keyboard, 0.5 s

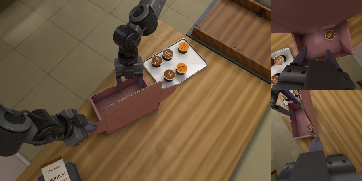R -125 732 195, 43 87 23, 47 0 -88, 2. L -3 802 370, 6 92 -40, -100 2 -8, 65. Base. Camera 1721, 2 91 41, 100 -2 0

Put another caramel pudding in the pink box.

R> z3 L> d53 f5 w97 i1 e11
